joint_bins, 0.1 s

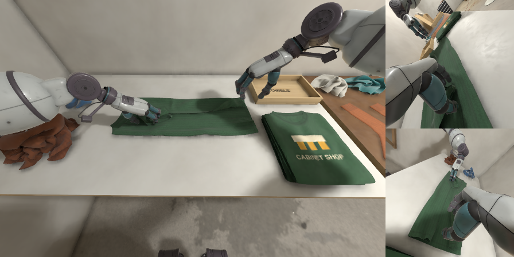R joints 132 63 -99 104 123 -64 -55, 674 -242 156, 1 0 -100, 4 100 0, 53, tips 21 21 153, 30 95 155, 5 95 155. L joints 111 70 -90 118 100 -43 -51, 641 217 37, 26 -3 -97, -7 100 -5, 62, tips 21 -17 153, 30 -99 155, 6 -99 154. Torso joints 353. Base. Head 0 52. Camera 235 0 496, 62 0 -79, 0 -100 0

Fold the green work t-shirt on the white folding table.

128 128 128 128 128 128 128 114 128 128 128 128 128 128 128 128 128 129 128 129 128 130 126 129 133 128 128 128 128 128 128 128 128 128 128 128 128 128 128 128
